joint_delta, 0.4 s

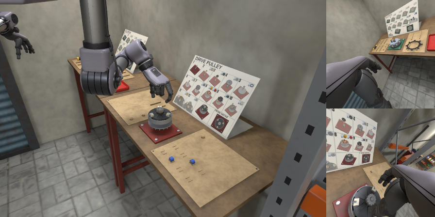R joints -10 -2 99 -36 -105 113, 288 -362 171, 1 0 -100, -46 -89 0, 60, tips 15 10 125, 24 84 125, 5 84 125, -11 40 66, -27 38 59. L joints 21 21 80 23 -65 -4, 593 425 260, 0 0 -100, -100 0 0, 96, tips 15 12 123, 26 -105 124, 5 -106 125, -16 -106 122, -40 -102 103. Torso joints 742. Base. Camera -541 -424 594, 86 5 -50, 6 -100 0

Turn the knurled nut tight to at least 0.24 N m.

R466471582461467462510t500495500i500505500m500505500r500500499l500500500 B500500500
